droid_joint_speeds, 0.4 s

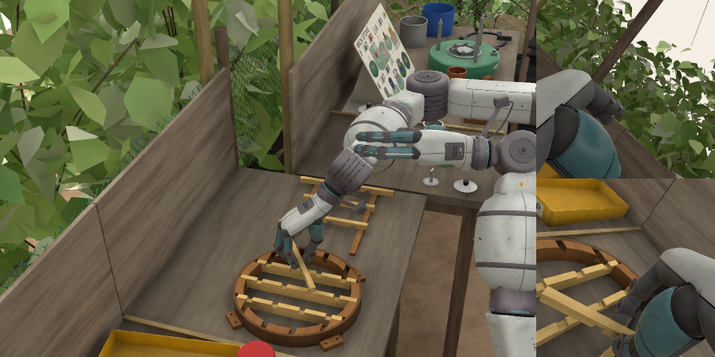R joints 122 22 -88 89 55 -65 56, 877 92 79, 5 3 -100, 95 30 6, 7, tips 21 44 153, 34 71 155, 9 72 154. L joints 89 37 -24 142 10 -92 112, 694 151 454, 81 -55 -19, -58 -76 -29, 119, tips 21 13 152, 30 -130 154, 6 -130 154. Torso joints 291. Camera 769 1303 1123, 12 -82 -55, -99 -11 -5

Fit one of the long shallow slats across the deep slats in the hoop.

[0.00, -0.38, 0.00, -0.35, -0.22, -0.41, 0.62, 1.00, 0.000, 0.000, 0.000, 0.000, 0.000, 0.000, 0.000, 0.000, 0.000, 0.00, 0.00, 0.00, 0.00, 0.00, 0.00, 0.00, 0.00, 0.000, 0.000, 0.000, 0.000, 0.000, 0.000, 0.000, 0.000, 0.000, 0.000]
